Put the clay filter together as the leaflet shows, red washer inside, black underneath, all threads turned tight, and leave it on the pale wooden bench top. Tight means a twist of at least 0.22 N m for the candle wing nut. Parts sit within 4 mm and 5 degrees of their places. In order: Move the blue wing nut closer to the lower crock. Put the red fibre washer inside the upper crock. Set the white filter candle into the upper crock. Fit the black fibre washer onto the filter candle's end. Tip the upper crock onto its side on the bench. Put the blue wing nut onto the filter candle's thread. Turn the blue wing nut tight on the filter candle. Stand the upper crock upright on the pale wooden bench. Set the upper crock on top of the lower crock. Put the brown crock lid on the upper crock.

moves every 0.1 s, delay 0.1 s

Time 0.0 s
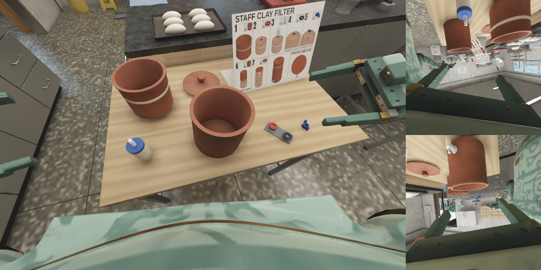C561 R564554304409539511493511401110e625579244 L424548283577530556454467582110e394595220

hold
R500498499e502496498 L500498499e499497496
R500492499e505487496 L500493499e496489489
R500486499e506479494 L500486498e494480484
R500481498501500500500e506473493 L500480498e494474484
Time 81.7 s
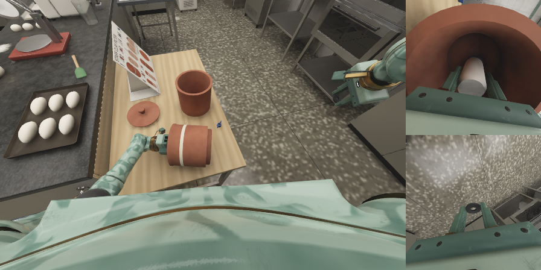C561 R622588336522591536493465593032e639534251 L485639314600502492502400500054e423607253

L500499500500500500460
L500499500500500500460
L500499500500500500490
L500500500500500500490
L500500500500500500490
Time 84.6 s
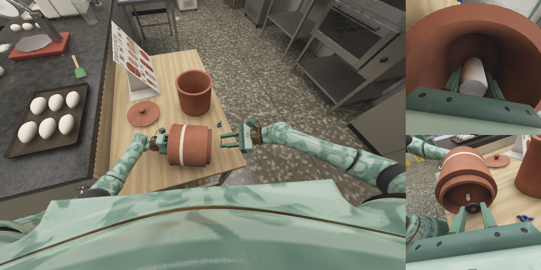C561 R520631315412546510509496600032e618583263 L486639314600501492501400500049e423607254

hold
hold
hold
hold
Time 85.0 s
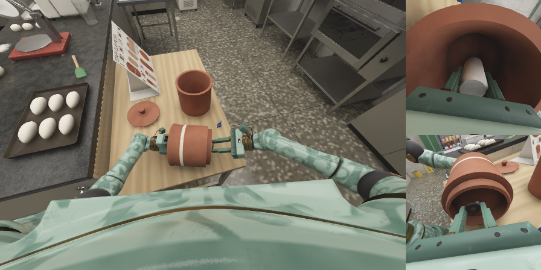C561 R513632312408538507507500600032e613588261 L486639314600501492501400500049e423607254

hold
hold
hold
R501500500
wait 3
R497512504
R494523508
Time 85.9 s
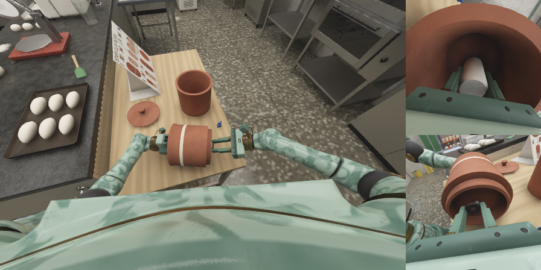C561 R513633312408538507507500600032e613588261 L486639314600501492501400500049e423607254

R492517507
R492505503
R493500500
R493499500
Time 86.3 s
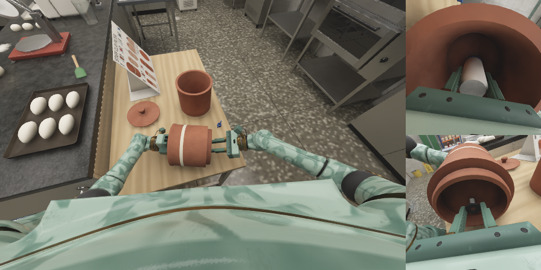C561 R510639314408538507507500600032e607593262 L486639314600501492501400500049e423607254

R492499500
R492500500
R496500500
hold
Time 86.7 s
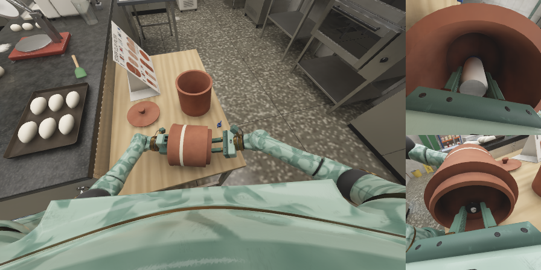C561 R506639315408538507507500600032e606594263 L486639314600501492501400500049e423607254

hold
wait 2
R500499500500500500516
hold
hold
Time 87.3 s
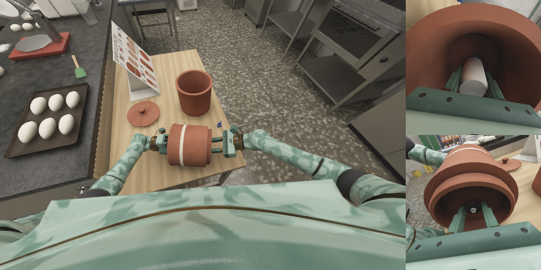C561 R506638315408538507508500600048e605594264 L486639314600501492501400500049e423607254

hold
R510500499501499499500
R528501498502499498500
R533502498504498494500
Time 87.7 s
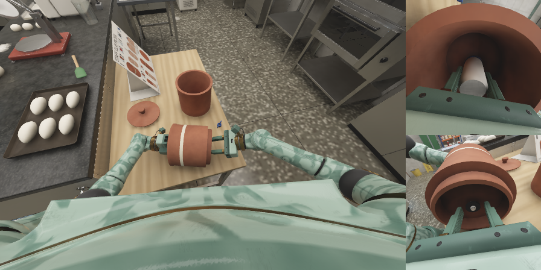C561 R509638315408539507507499600048e607593263 L486639314600501492501400500049e423607254

R523502499508496490500
R514502502510494487500
R513502505510493485500e510483516
R513502506510493485497e507484516
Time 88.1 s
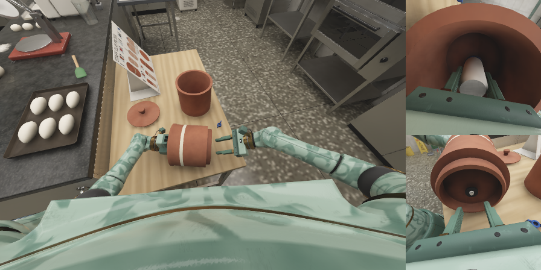C561 R519639315415553506499486599048e614587263 L486639314600501492501400500049e423607254

R513502508509492486500e504488514
R512502510509491486500e501491515
R510502512509491486500e498492515
R510502514508491486500
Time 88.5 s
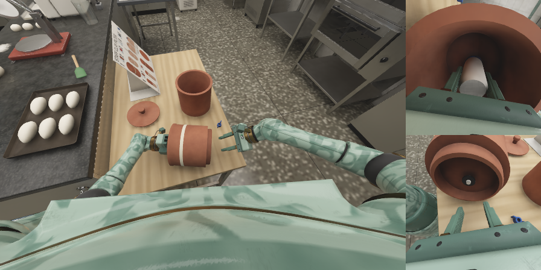C561 R524640318428569505482474595045e616581270 L486639314600501492501400500049e423607253

R509503516507491486500
R507503517507490486500
R505503519507489485500
R504503521506489485500
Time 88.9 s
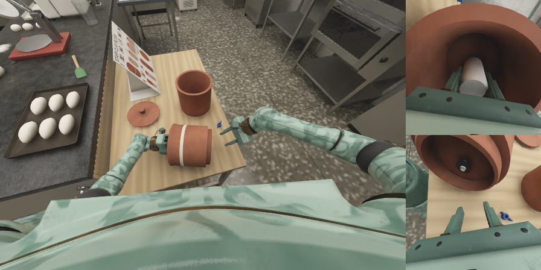C561 R528642326444583504462470588045e613579277 L486639314600501492501400500049e423607254

R502503523505489486500
R500503524505489486500
R499504524505488486500
R498504526504488486500
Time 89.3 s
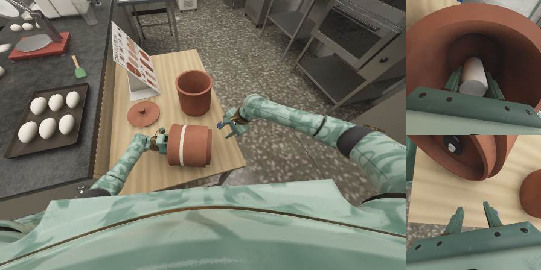C561 R529644336463593503442474577045e604578288 L486639314600501492501400501049e423607254

R497503527503488486500
R495503527503488486500
R494504527502488486500
R494505527501487486500
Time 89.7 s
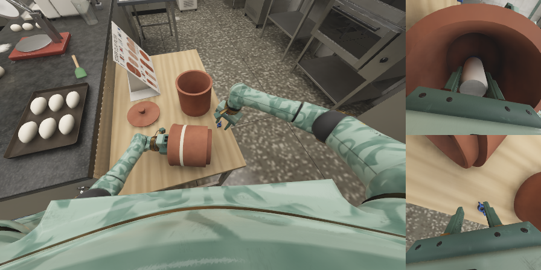C561 R527646348483598501424486564045e590576299 L486639314600501492501400501049e423607254

R494504527501487487500
R495503520501490490500
R498501509501496495500
hold
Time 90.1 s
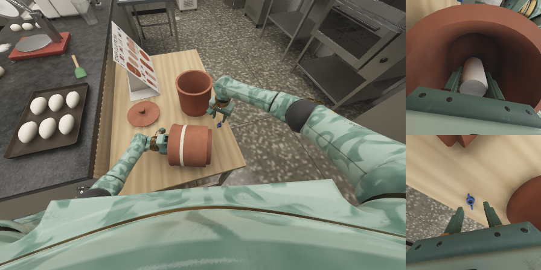C561 R525647358499600499413500550045e572574306 L486639314600501492501400501049e423607254

hold
R500500499
R500500499500500500500
hold
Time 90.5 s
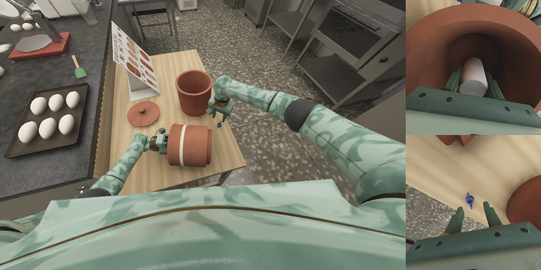C561 R525647358500600500413500550045e571573306 L486639314600501492501400500049e423607254

hold
R504514498500499500500
R508527496
R506527497
R502521499
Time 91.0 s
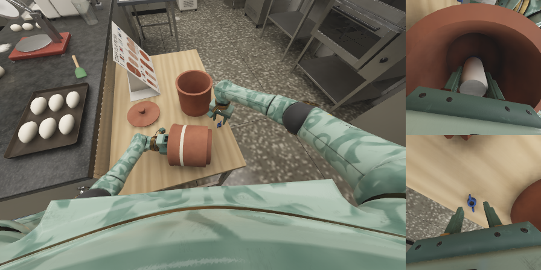C561 R526653357500600500413500549045e570576305 L486639314600501492501400500049e423607254

R500513500
R501506499
hold
R500500500
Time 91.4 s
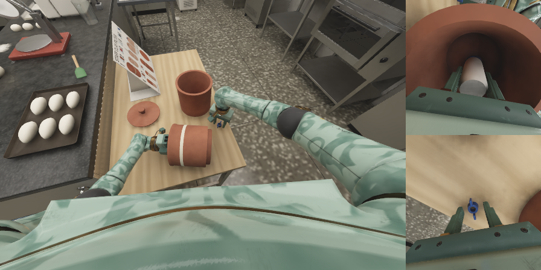C561 R527660357500600500413500549045e567578304 L486639314600501492501400501049e423607254

hold
R500499500500499500460
R501499500500499500460
R501500500500500500469
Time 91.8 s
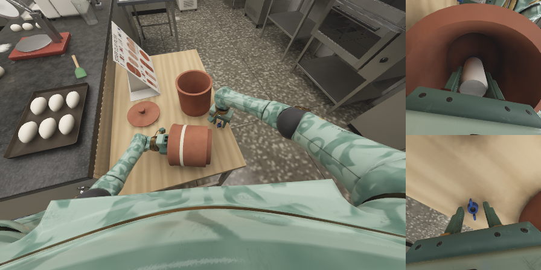C561 R527660357500600500413500549031e567578304 L486639314600501492501400500049e423607254

hold
hold
hold
R500490499
R500482499500503500500
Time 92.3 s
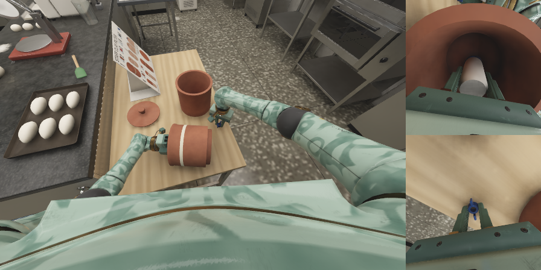C561 R527660357500600500413500549023e567578304 L486639314600501492501400500049e423607254

R501486500500518500500
R501496500500534500500
R500500500500541500500
R500500500500542500500
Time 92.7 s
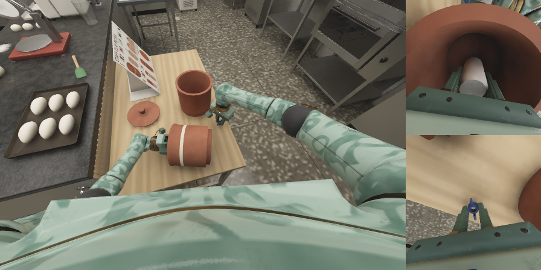C561 R527655357500600500429500571023e570577304 L486639314600501492501400500049e423607254

R500499499500542500500
R500500499500542500500e502499501
R500500500501542500500
R500496500500540501500
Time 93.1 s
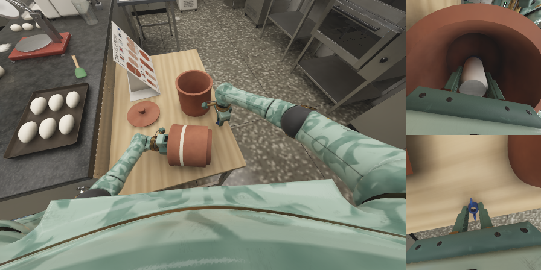C561 R527655357500600500495500600023e570577304 L486639314600501492501400500049e423607253

R500480497499527508500
R499463495500514514500
R500459491500508517500
R501462487499506517500
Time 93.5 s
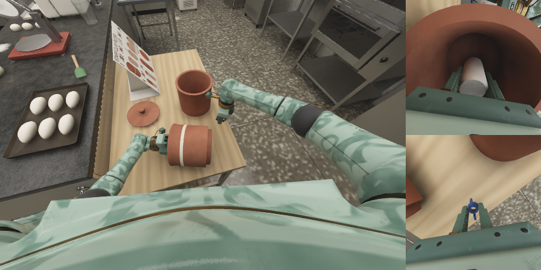C561 R526644356486599502530502595023e584575302 L486639314600501492501400500049e423607253

R501468484499506518500
R501472481498506518500
R502477478498505518500
R502481477498505518500
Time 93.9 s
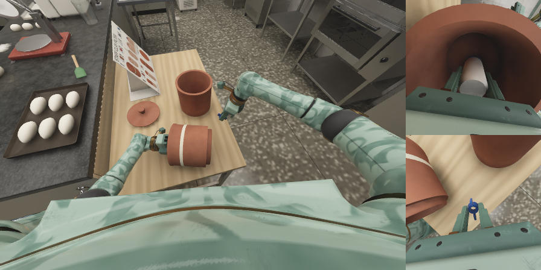C561 R526631349465593504537511592023e596574297 L486639314600501492501400500049e423607253

R501485477498506518500
R501489476497505518500
R501493476497505518500
R500496477497505518500
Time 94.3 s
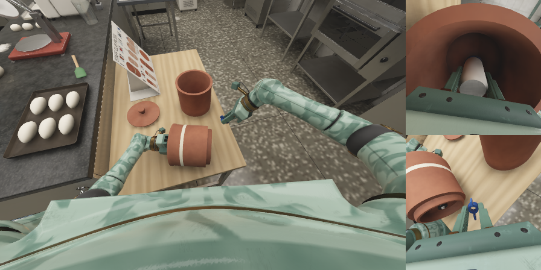C561 R527625339442581505541523588023e609576285 L486639314600501492501400500049e423607253

R499500477496504518500
R498503478496504518500
R497505480496504518500
R496506481496504518500
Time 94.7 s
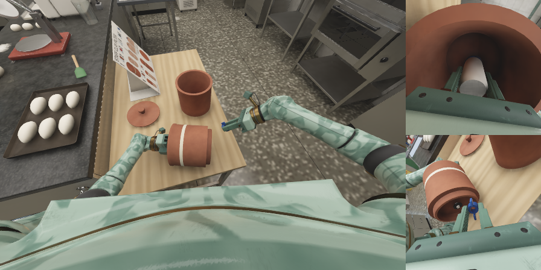C561 R526624330423563506538539584023e616579273 L486639314600501492501400500049e423607253

R495508483496504518500
R494510485495503518500
R493510487495503518500
R493510488495503517500
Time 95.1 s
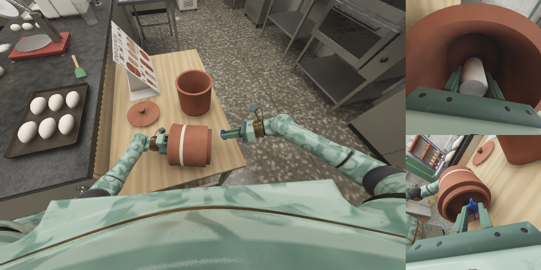C561 R524629322408537508529555578023e613589260 L486639314600501492501400500049e423607253

R492510490495502517500
R491510492495501518500
R490509494494501518500e470522489
R490507495495501516500e468521489
